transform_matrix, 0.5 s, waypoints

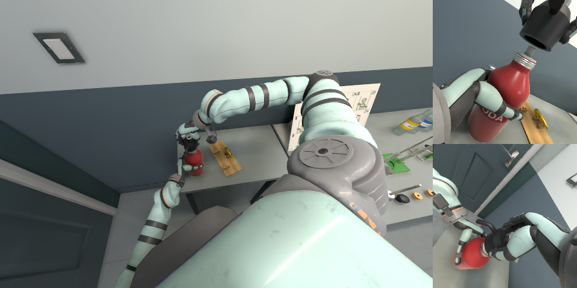R 391 -164 230, 1 0 -100, 71 70 1, 42, tips 16 10 105, 20 64 105, 4 65 105. L 385 -178 100, -1 -96 -27, -100 1 0, 74, tips 13 -1 106, 17 -90 101, 4 -86 106. Base. Head -36 52. Camera 78 -46 667, 46 -36 -81, -59 -81 3
right matrix: -0.700 0.714 0.010 0.391 0.715 0.700 0.004 -0.164 -0.005 0.010 -1.000 0.230; gripper: 0.042; thumb: 0.016 0.010 0.105; index: 0.020 0.064 0.105; middle: 0.004 0.065 0.105
left matrix: -0.007 -1.000 -0.012 0.385 -0.270 0.013 -0.963 -0.178 0.963 -0.004 -0.270 0.100; gripper: 0.074; thumb: 0.013 -0.001 0.106; index: 0.017 -0.090 0.101; middle: 0.004 -0.086 0.106
base: 0.000 0.000 0.000
head: -0.630 0.900

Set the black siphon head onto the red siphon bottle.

right matrix: -0.700 0.714 0.017 0.389 0.714 0.700 -0.017 -0.165 -0.024 0.000 -1.000 0.224; gripper: 0.027; thumb: 0.019 0.051 0.091; index: 0.017 0.036 0.096; middle: 0.003 0.051 0.101
left matrix: -0.008 -1.000 -0.004 0.385 -0.280 0.006 -0.960 -0.178 0.960 -0.006 -0.280 0.097; gripper: 0.060; thumb: 0.015 -0.038 0.104; index: 0.017 -0.075 0.105; middle: 0.004 -0.068 0.106
head: -0.628 0.900
